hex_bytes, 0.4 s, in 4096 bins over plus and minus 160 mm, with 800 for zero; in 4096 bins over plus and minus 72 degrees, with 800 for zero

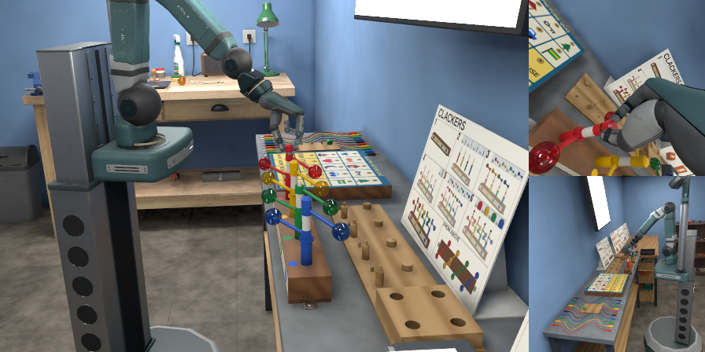R 54 347 1255, 5 97 -24, 100 -6 -4, 6, tips 18 31 124, 16 59 125, 7 45 63. Base. Camera 541, -1 32 95, 100 2 0

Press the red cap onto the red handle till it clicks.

81D7F987D800800800FFF7EE7FD7FD7FC80C807800800800800800800
